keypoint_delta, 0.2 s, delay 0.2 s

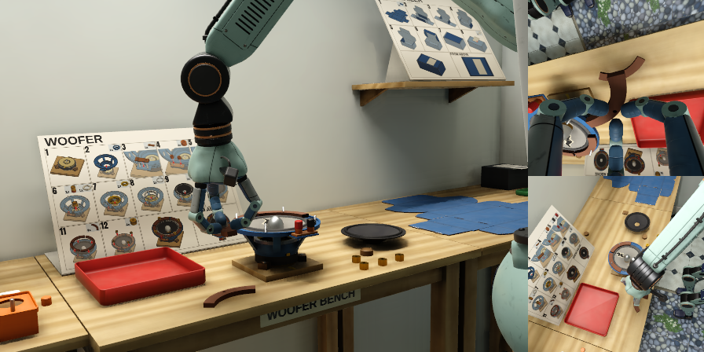R -72 207 870, 6 99 16, -98 2 21, 17, tips 0 -19 132, 12 9 133, -13 8 131. Base. Camera 321, 0 14 99, 100 3 0

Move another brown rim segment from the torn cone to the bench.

R479557501512495486557495503t500504497i498495498m500500500 B500500500
